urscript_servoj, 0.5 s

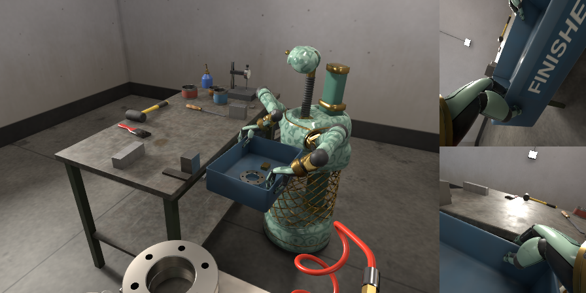R joints 138 -10 78 88 91 93 -27, 406 64 724, 46 26 -85, 61 -79 8, 0, tips 13 32 104, 18 43 106, 3 44 106. L joints 163 42 -22 60 20 -69 -106, 423 414 723, 36 8 -93, -59 79 -16, 0, tips 13 -33 104, 18 -44 105, 3 -44 105. Torso joints 293. Camera 854 1156 1352, -26 -84 -48, -95 30 0
servoj([2.4158, -0.1692, 1.3558, 1.5337, 1.5895, 1.6206, -0.4748]) # right
rq_move(255) # right
set_thumb([0.013, 0.032, 0.104]) # right
set_index([0.018, 0.043, 0.106]) # right
set_middle([0.003, 0.044, 0.106]) # right
servoj([2.8418, 0.7403, -0.3839, 1.0486, 0.3463, -1.2069, -1.8483]) # left
rq_move(255) # left
set_thumb([0.013, -0.033, 0.104]) # left
set_index([0.018, -0.044, 0.105]) # left
set_middle([0.003, -0.044, 0.105]) # left
set_torso([0.293])

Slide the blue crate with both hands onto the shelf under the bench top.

servoj([2.4245, -0.1602, 1.3714, 1.5213, 1.5935, 1.6348, -0.4957]) # right
set_thumb([0.021, 0.068, 0.082]) # right
set_index([0.015, 0.017, 0.091]) # right
set_middle([0.004, 0.034, 0.100]) # right
servoj([2.8423, 0.7319, -0.3849, 1.0256, 0.3478, -1.2293, -1.8349]) # left
rq_move(253) # left
set_thumb([0.018, -0.067, 0.083]) # left
set_index([0.015, -0.019, 0.091]) # left
set_middle([0.005, -0.029, 0.096]) # left
set_torso([0.277])
